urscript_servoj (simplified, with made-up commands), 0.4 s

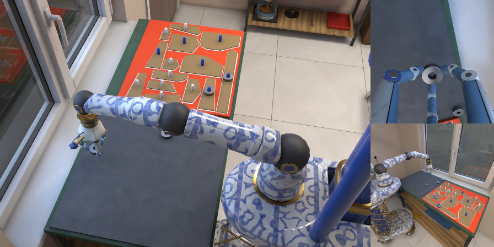R joints -1 73 -26 39 28 69 35, 713 -77 69, 4 1 -100, 63 -78 2, 38, tips 0 -28 146, 24 13 146, -22 13 146. Torso joints 520. Base. Camera 238 661 1233, 12 -61 -78, -98 -19 0
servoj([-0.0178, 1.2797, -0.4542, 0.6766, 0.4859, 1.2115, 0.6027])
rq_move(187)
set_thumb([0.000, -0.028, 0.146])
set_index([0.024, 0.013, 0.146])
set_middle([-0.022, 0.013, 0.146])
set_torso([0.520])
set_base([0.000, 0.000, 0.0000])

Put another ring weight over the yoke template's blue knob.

servoj([0.0942, 1.1625, -0.4763, 0.9112, 0.5124, 1.1296, 0.3590])
rq_move(214)
set_thumb([0.000, -0.013, 0.140])
set_index([0.004, 0.003, 0.137])
set_middle([-0.003, 0.002, 0.137])
set_torso([0.519])
set_base([0.000, 0.000, -0.0001])
